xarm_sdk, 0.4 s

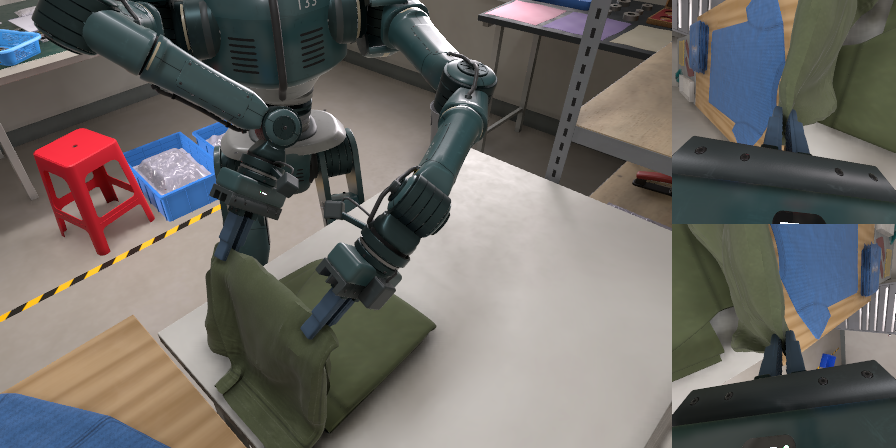R 468 -136 1005, 47 -51 -72, 39 -61 69, 7. L 642 -26 1003, 17 -69 -70, -38 61 -69, 7. Base. Camera 1069 -60 1525, -76 12 -63, 19 98 -4
right.set_servo_cartesian([468.1, -136.2, 1004.7, 136.1, -4.7, 37.5])
right.set_gripper_position(55)
left.set_servo_cartesian([642.5, -26.5, 1002.7, -135.4, -9.3, -156.8])
left.set_gripper_position(51)
base.move(0.0, 0.0, 0.0)

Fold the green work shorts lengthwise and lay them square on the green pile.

right.set_servo_cartesian([450.2, -109.8, 997.7, 137.6, -4.6, 37.5])
right.set_gripper_position(53)
left.set_servo_cartesian([624.8, 1.4, 995.9, -136.7, -9.4, -156.6])
left.set_gripper_position(48)
base.move(0.0, 0.1, 0.0)
